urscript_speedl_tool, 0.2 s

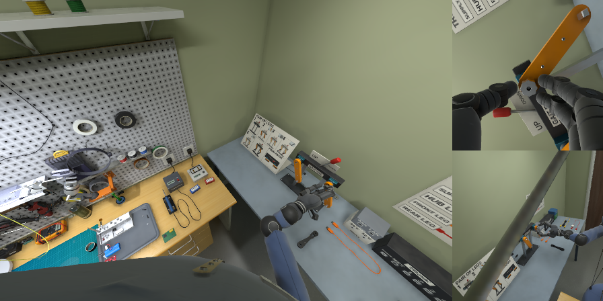R 494 682 380, 86 5 51, -31 85 43, 30, tips 0 -27 176, 15 25 178, -15 25 178. Base. Camera 959, 0 73 69, 100 0 0

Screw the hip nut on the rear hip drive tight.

speedl(in_tool([0.003, -0.001, 0.003, -0.01, 0.00, -0.02]), a=5)
rq_move(205)
set_thumb([0.000, 0.000, 0.000])
set_index([0.000, 0.000, 0.000])
set_middle([0.000, 0.000, 0.000])
set_base([0.000, 0.000, 0.00])
